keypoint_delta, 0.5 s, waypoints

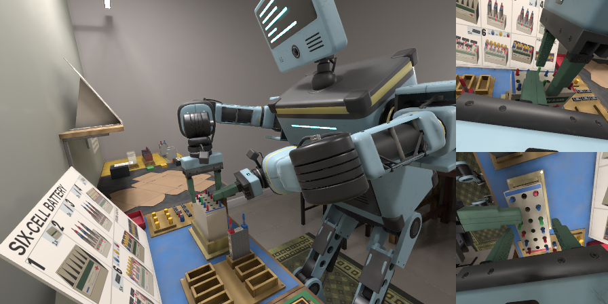R -91 259 610, 0 100 0, -90 0 -44, 70. L -57 256 588, -95 23 -20, -21 0 98, 0. Base. Camera 408, -2 22 98, 100 10 0

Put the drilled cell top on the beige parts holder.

R498517500500501500500501499 L499507500501509504503509495 B500500500
